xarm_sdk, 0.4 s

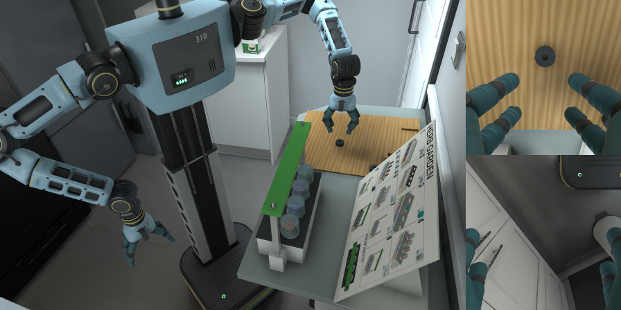R 212 -319 -6, 0 0 -100, 0 100 0, 112, tips 19 -66 131, 19 66 131, -19 66 131, -19 -66 131. L 304 408 101, 0 0 -100, 84 54 0, 43, tips 19 30 132, 19 -30 131, -19 -30 131, -19 29 131. Base. Camera 874 -361 761, -68 39 -62, 58 80 -14
right.set_servo_cartesian([211.7, -319.3, -5.8, 179.9, -0.1, -179.9])
right.set_gripper_position(850)
right.move_thumb(18.6, -65.9, 131.1)
right.move_index(18.6, 65.7, 131.2)
right.move_middle(-18.6, 65.7, 131.2)
right.move_ring(-18.6, -65.7, 131.2)
left.set_servo_cartesian([304.3, 408.1, 101.0, -179.9, 0.2, 122.7])
left.set_gripper_position(330)
left.move_thumb(18.9, 30.1, 131.5)
left.move_index(18.6, -29.5, 131.0)
left.move_middle(-18.6, -29.8, 131.3)
left.move_ring(-18.6, 29.4, 130.9)
base.move(0.0, 0.0, 0.0)

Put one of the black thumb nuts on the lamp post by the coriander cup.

right.set_servo_cartesian([211.8, -319.2, -5.8, 180.0, -0.2, -179.9])
left.set_servo_cartesian([302.6, 408.6, 76.5, -179.7, 0.1, 114.6])
left.set_gripper_position(334)
left.move_thumb(18.9, 30.3, 131.5)
left.move_index(18.6, -30.4, 131.2)
left.move_middle(-18.6, -30.0, 131.5)
left.move_ring(-18.6, 29.5, 131.0)
